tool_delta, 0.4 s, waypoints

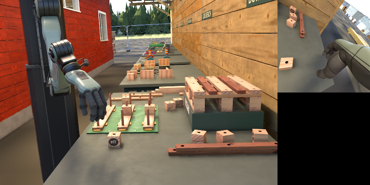R -184 276 901, 0 100 1, 75 0 -66, 68, tips 19 13 149, 27 99 150, 5 99 150, -16 100 146. Base. Camera 459, -1 22 97, 100 5 0

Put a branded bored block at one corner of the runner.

R501500500500500500501t500499500i500500500m500500500r500500500 B606509598
